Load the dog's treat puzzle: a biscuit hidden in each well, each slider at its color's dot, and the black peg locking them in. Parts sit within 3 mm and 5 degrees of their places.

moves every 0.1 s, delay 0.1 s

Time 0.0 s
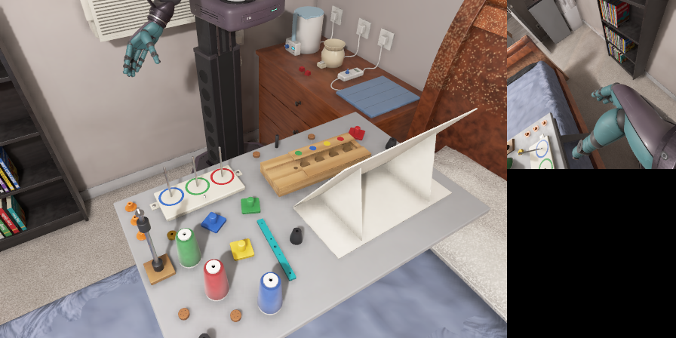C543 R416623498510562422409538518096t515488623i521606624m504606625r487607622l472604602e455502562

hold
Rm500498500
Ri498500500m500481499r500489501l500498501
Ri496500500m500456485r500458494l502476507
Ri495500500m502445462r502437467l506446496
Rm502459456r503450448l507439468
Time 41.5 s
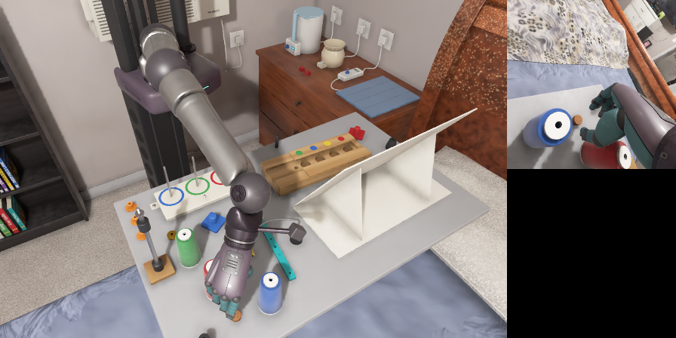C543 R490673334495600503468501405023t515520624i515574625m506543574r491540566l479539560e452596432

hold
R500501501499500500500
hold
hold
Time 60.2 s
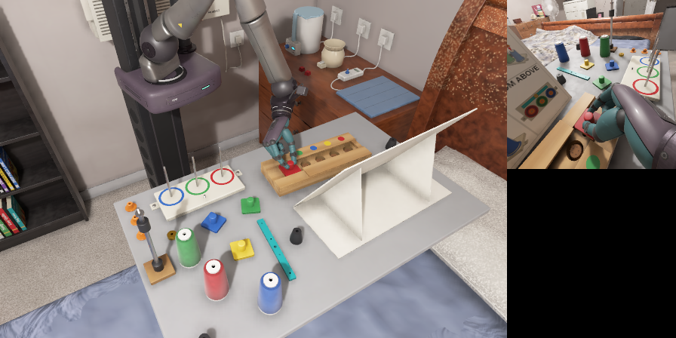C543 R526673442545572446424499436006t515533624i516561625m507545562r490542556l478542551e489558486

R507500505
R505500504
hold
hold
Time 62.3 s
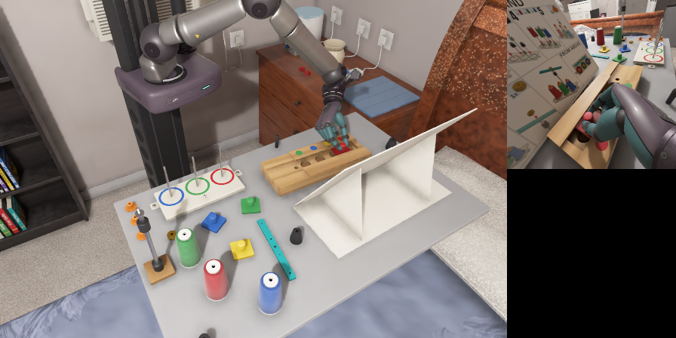C543 R570673463544571446423499436006t516532624i516561625m507545562r490543556l478542551e506578497

R509500505
R507500503t501512497i502487496
R504499502t500504499i500496499
Rt500499500i500501500
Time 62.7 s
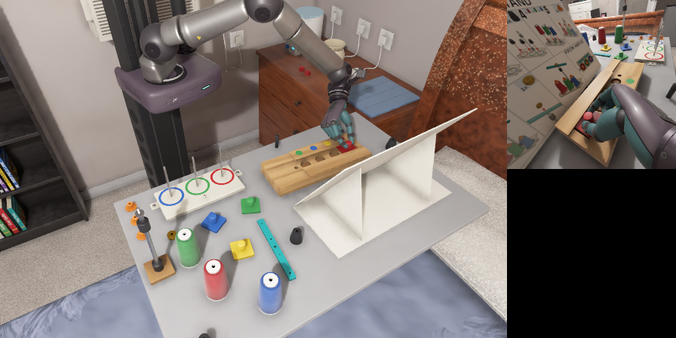C543 R574673465545571446424499436006t516532624i516562625m507545562r490543556l478542551e507580498

Rt500497500i500503500
Rt500495500i500504500
hold
Rm500500501r500500501l500500501
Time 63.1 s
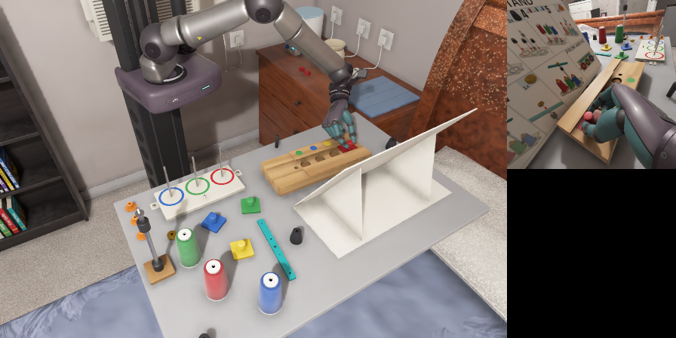C543 R574673465545571446424499435012t516528624i516566625m507545562r490543556l478542551e507580498

Rm500499506r500498504l500498504
Rt500499500i500501500m500500507r500497505l500499503
Rm500500506r500498506l501499504
Rt499499500m499501504
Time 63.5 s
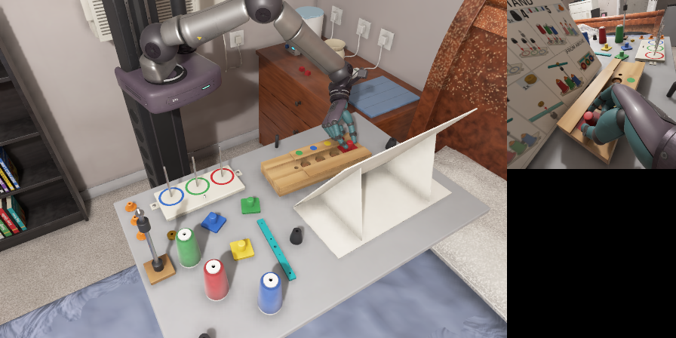C543 R574673465545571446424499435014t516527624i515568626m507544568r490540560l478541554e507580498

Rl501498504
Rm500500502r500500502
Rm500500502r500500502l501499503
Rr500500502l500500502
R498496500m500500502r500500502
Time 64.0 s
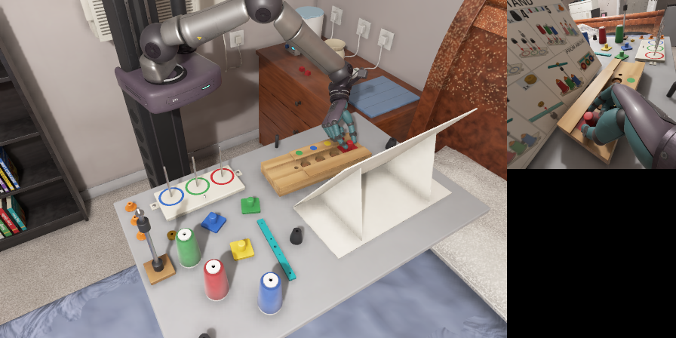C543 R574673465545571446424499435015t515526624i516568626m506544572r490540565l479539559e507580498

R498490500
R493481495m500499501
R485473486e486474495
R474471474t500494500i499506500
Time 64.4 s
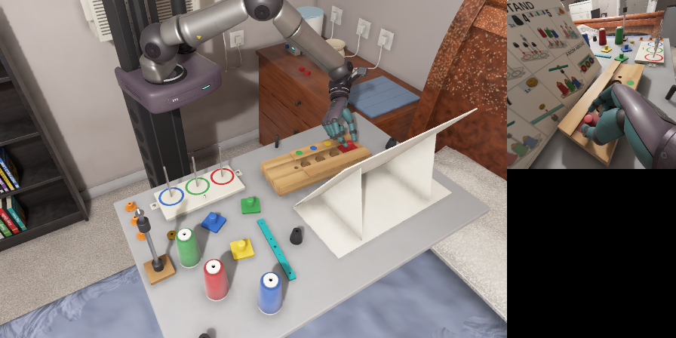C543 R572668464545571446424499435015t515526624i516568626m506544574r490540566l478539560e505576497

R462475463
R454482456
R449488452
R448493450500499500500
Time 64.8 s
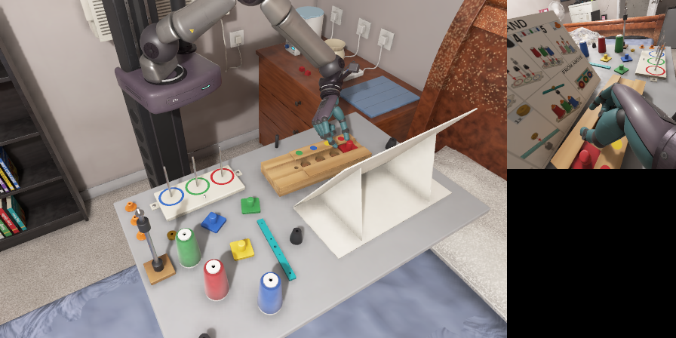C543 R560662451545571446424499435023t515520624i515574626m506543574r490540566l478539560e496564491

R447496450
R447499450
R447501450
R447502450
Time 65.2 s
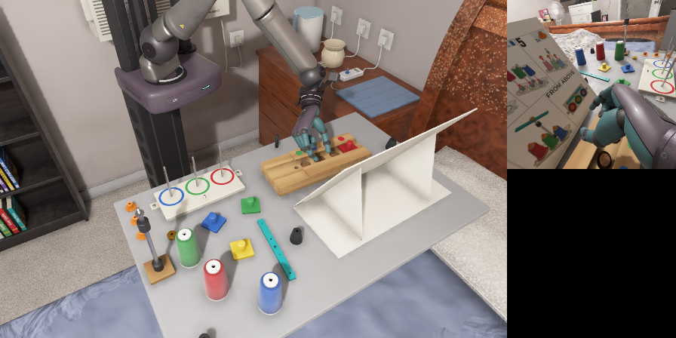C543 R541661433546571446425499434024t515520624i515574626m506543574r490540566l478539560e487556485

R447503450500500499500
R447503450
R447504450
R447505450
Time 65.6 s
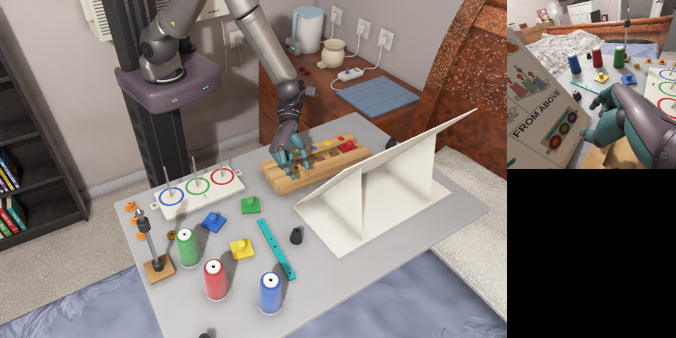C543 R526662419547571447425500434024t515520624i515574626m506543574r490540566l478539560e479553479

R447505449
R448506450
R449506449
R449508450
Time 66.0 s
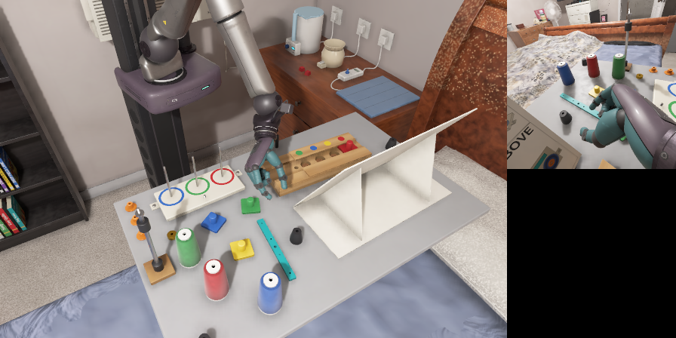C543 R510664403546571447425500434024t515520624i515574626m506543574r490540566l478539560e473552472

R449509449500499500500
R451510451
R456512454
R466513463
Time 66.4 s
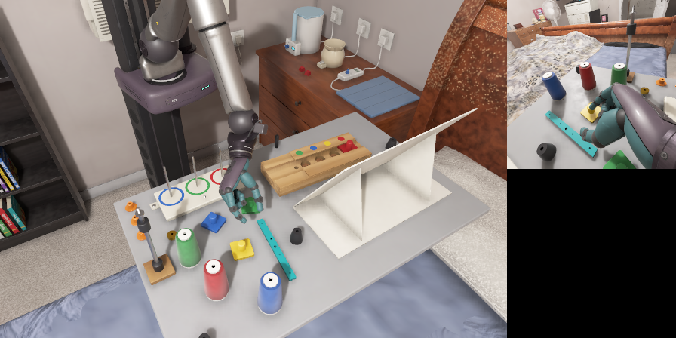C543 R494668387547571447425500433024t515520624i515574626m506543574r490540566l478539560e467554464

R478514474
R489511485
hold
hold
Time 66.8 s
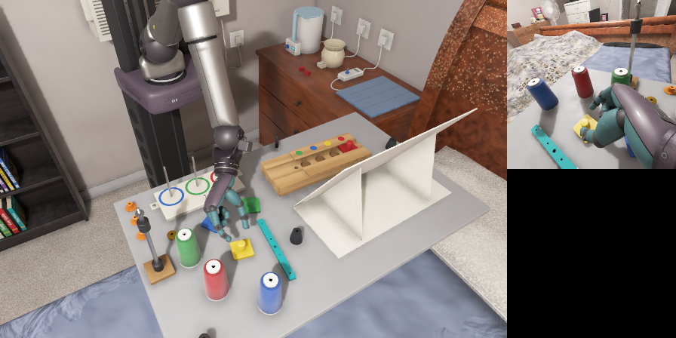C543 R489672380547571447425500433024t515520624i515574626m506543574r490540566l478539560e465558459

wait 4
R500500501
hold
hold
R502505499t500502500i500497499
R503510497t501508499i501491498m500500499r500500499l501500499
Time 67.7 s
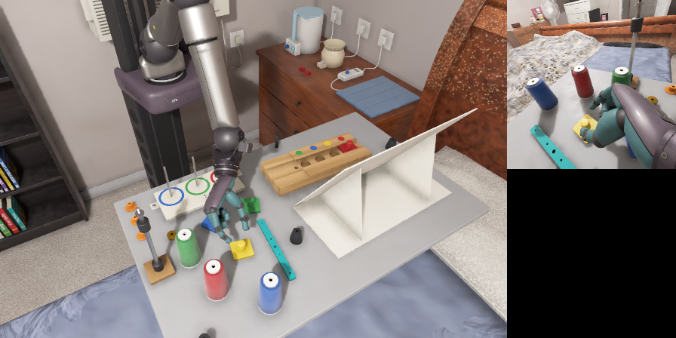C543 R489672380547571447425500434023t515520624i515574626m506543574r490540566l478539560e465558458

R505515495t500502500i500497500m500500501r500501500l501500500
R504517495t501506499i501494499m500500499r500500498l500500499
R504516495t500502501i500498501m500500501r500500501l500500501
R503514497
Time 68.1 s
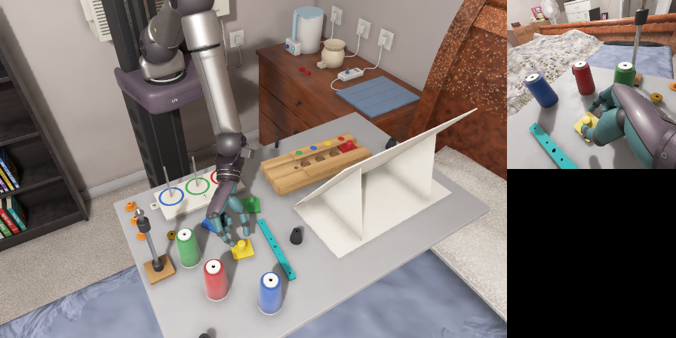C543 R491677378547571447425500434014t516526624i516567625m506543573r490540565l479539559e468563455

R502509498t499502501i499498501r500500501
Rt500504500i500496500
Rt500505500i500495500
Rt500505500i501494500
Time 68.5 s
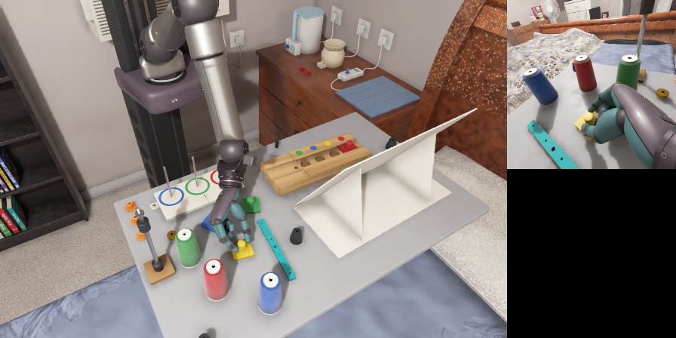C543 R492680377547571447425500434009t515529625i515564626m506543574r490540566l479539560e468565454

Rt499505500i500495500
Rt500506498i501494498m500500499r500500499l500500499
Rt501512496i502488496m500500497r500500497l501500497
Rt502517493i503483493
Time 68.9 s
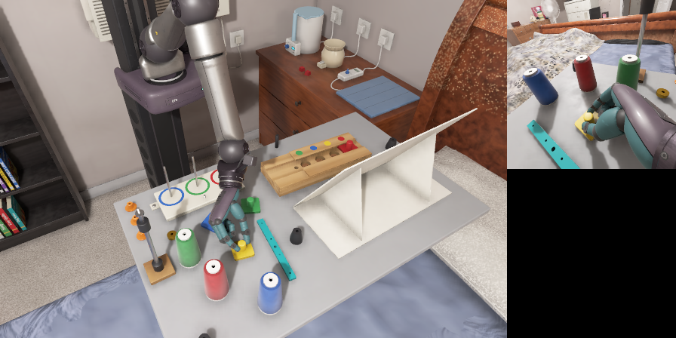C543 R492680377547571447425500434006t515531625i516562626m506543574r490540566l479539559e468565454

R498500500m500500497r500500497l501500497
Rt501518495i502483494m500500497r500500497l501500497
Rm500500497r500500497
Rm500500497r500500497l500500498
